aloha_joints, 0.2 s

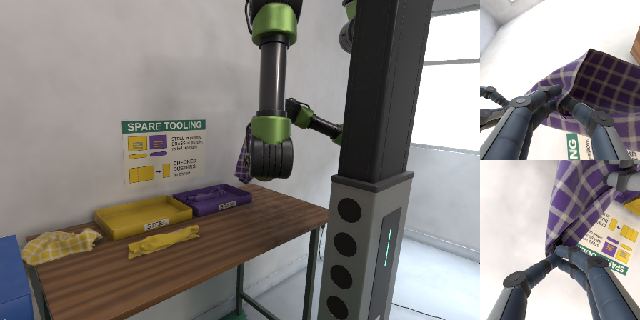R joints -46 -22 134 -88 -79 -59, 460 -121 1265, 93 0 -36, -19 85 -49, 0, tips 0 -7 145, 12 2 147, -12 3 147. L joints -41 -19 104 -18 -19 -7, 433 -108 1128, 60 -77 22, 45 10 -89, 0, tips 0 5 145, 12 -6 148, -12 -4 147. Torso joints 839. Base. Camera -430 777 1344, 73 -66 -21, -66 -75 4
[-0.723, -0.338, 1.808, -0.312, -0.334, -0.115, 0.00, 0.000, 0.005, 0.145, 0.012, -0.006, 0.148, -0.012, -0.004, 0.147, -0.796, -0.392, 2.337, -1.540, -1.372, -1.025, 0.00, 0.000, -0.007, 0.145, 0.012, 0.002, 0.147, -0.012, 0.003, 0.147, 0.839, 0.000, 0.000, 0.000]

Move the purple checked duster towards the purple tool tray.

[-0.715, -0.374, 1.925, -0.304, -0.519, -0.261, 0.00, 0.000, -0.021, 0.129, 0.012, 0.018, 0.135, -0.012, 0.018, 0.135, -0.787, -0.402, 2.339, -1.528, -1.336, -1.081, 0.00, 0.000, 0.018, 0.130, 0.012, -0.017, 0.135, -0.012, -0.017, 0.135, 0.839, 0.000, 0.000, 0.000]
